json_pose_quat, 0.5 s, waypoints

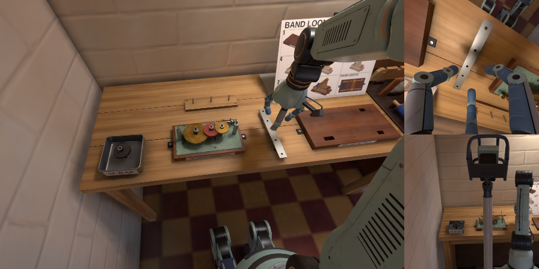R 396 -101 98, 1 1 -100, 7 100 1, 57, tips 0 -37 146, 32 18 147, -31 18 146. Base. Camera 51 200 575, 55 -8 -83, -14 -99 0
{"arm": {"position": [0.396, -0.101, 0.098], "rotation": [0.003, 0.036, 0.999, 0.005], "gripper": 0.057, "thumb": [0.000, -0.037, 0.146], "index": [0.032, 0.018, 0.147], "middle": [-0.031, 0.018, 0.146]}, "base": [0.000, 0.000, 0.000]}

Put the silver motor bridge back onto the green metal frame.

{"arm": {"position": [0.396, -0.102, 0.021], "rotation": [0.002, -0.007, 1.000, 0.001]}}
